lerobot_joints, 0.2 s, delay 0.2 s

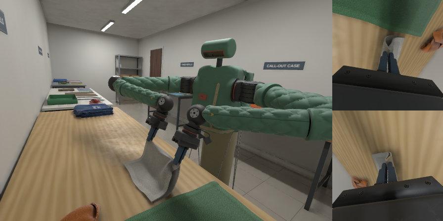R joints 90 39 -99 133 59 -92 19, 608 -82 915, 42 -10 -90, -88 21 -43, 4. L joints 88 53 -97 129 60 -74 -22, 668 152 914, 41 -10 -91, 88 -22 42, 5. Torso joints 629. Base. Camera 1128 487 1264, -72 -65 -24, -67 74 6
{"right_j1.pos": 89.6, "right_j2.pos": 39.5, "right_j3.pos": -99.2, "right_j4.pos": 133.2, "right_j5.pos": 58.8, "right_j6.pos": -91.6, "right_j7.pos": 19.1, "right_grip.pos": 4, "left_j1.pos": 87.9, "left_j2.pos": 52.5, "left_j3.pos": -96.7, "left_j4.pos": 129.5, "left_j5.pos": 60.1, "left_j6.pos": -73.7, "left_j7.pos": -22.1, "left_grip.pos": 5, "t1.pos": 629.0, "forward.pos": 0.0, "left.pos": 0.0, "turn_left.pos": 0.0}

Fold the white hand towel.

{"right_j1.pos": 86.5, "right_j2.pos": 37.2, "right_j3.pos": -102.6, "right_j4.pos": 136.9, "right_j5.pos": 50.4, "right_j6.pos": -95.0, "right_j7.pos": 25.6, "right_grip.pos": 0, "left_j1.pos": 83.7, "left_j2.pos": 55.3, "left_j3.pos": -98.6, "left_j4.pos": 134.6, "left_j5.pos": 49.2, "left_j6.pos": -72.4, "left_j7.pos": -17.4, "left_grip.pos": 4, "t1.pos": 628.9, "forward.pos": 0.0, "left.pos": 0.0, "turn_left.pos": 0.0}
